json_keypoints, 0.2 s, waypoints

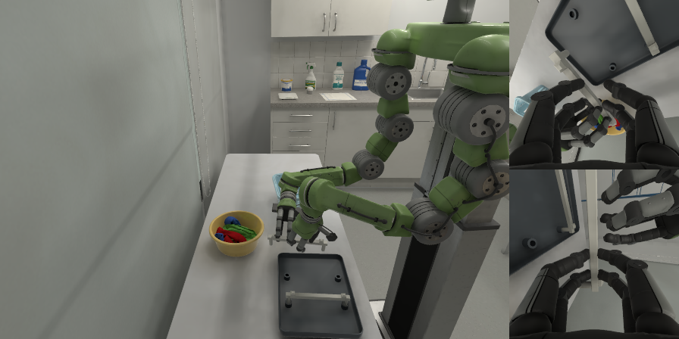R 461 32 166, 23 92 -30, 7 30 95, 5, tips 18 -10 146, 18 10 145, -18 10 145, -18 -10 146. L 408 78 186, 2 -37 -93, 74 63 -23, 27, tips 18 21 147, 18 -22 146, -18 -21 146, -18 21 146. Base. Camera 593 808 821, -5 -89 -45, -100 6 -2
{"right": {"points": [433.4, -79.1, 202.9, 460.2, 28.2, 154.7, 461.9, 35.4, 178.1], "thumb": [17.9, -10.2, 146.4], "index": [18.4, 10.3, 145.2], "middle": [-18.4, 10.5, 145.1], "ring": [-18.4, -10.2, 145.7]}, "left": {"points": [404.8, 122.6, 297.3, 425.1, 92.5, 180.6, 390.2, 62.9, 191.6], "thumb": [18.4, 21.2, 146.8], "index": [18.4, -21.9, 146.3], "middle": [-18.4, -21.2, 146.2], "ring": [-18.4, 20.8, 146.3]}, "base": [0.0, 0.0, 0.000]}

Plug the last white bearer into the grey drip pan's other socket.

{"right": {"points": [433.1, -78.9, 202.8, 460.3, 29.0, 156.7, 461.7, 34.9, 175.8], "thumb": [17.6, 24.0, 124.6], "index": [18.4, -37.4, 103.1], "middle": [-18.4, -35.5, 106.0], "ring": [-18.4, 35.0, 108.8]}, "left": {"points": [409.9, 105.9, 320.1, 407.7, 91.4, 198.7, 396.0, 48.2, 213.2], "thumb": [18.4, 20.7, 145.8], "index": [18.4, -21.8, 146.4], "middle": [-18.4, -21.7, 146.3], "ring": [-18.4, 21.0, 146.0]}, "base": [-0.2, -0.1, 0.000]}
